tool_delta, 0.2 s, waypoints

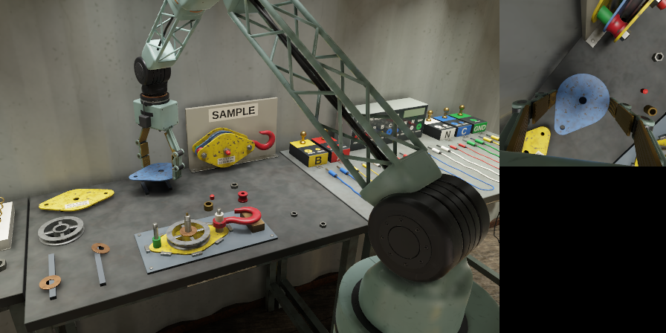R -295 618 1239, -1 100 1, 84 2 -54, 131. Camera 694, 0 44 90, 100 -1 0

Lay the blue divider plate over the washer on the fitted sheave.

R454576449499499500486
